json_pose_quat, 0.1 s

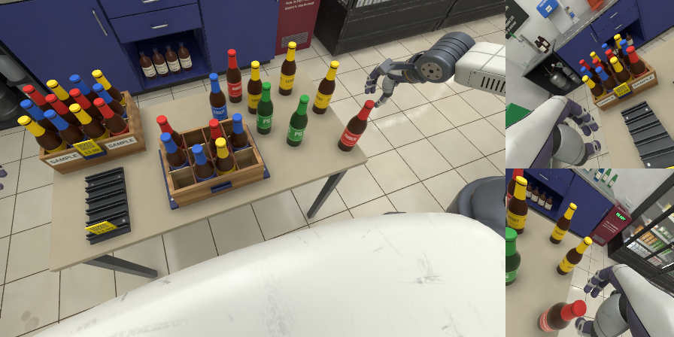R 477 -538 252, 0 0 -100, 97 -25 0, 40, tips 15 19 124, 24 74 125, 6 75 125, -10 40 66, -21 39 60. L 501 399 313, 0 0 -100, -98 -18 0, 13, tips 15 -33 125, 24 -61 126, 7 -61 126, -10 -40 66, -21 -39 59. Base. Head -20 61. Camera 112 -23 745, 46 -17 -87, -35 -94 0
{"right": {"position": [0.477, -0.538, 0.252], "rotation": [0.002, -0.791, -0.612, 0.001], "gripper": 0.040, "thumb": [0.015, 0.019, 0.124], "index": [0.024, 0.074, 0.125], "middle": [0.006, 0.075, 0.125], "ring": [-0.010, 0.040, 0.066], "little": [-0.021, 0.039, 0.060]}, "left": {"position": [0.501, 0.399, 0.313], "rotation": [0.001, 0.767, -0.642, 0.000], "gripper": 0.013, "thumb": [0.015, -0.033, 0.125], "index": [0.024, -0.061, 0.126], "middle": [0.007, -0.061, 0.126], "ring": [-0.010, -0.040, 0.066], "little": [-0.021, -0.039, 0.059]}, "base": [0.000, 0.000, 0.000], "head": [-0.355, 1.056]}

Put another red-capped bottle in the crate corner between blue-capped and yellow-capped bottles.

{"right": {"position": [0.477, -0.538, 0.244], "gripper": 0.039, "thumb": [0.015, 0.021, 0.124], "index": [0.024, 0.073, 0.125], "middle": [0.006, 0.074, 0.125]}, "left": {"thumb": [0.015, -0.034, 0.125], "index": [0.023, -0.060, 0.126], "middle": [0.007, -0.061, 0.125]}}
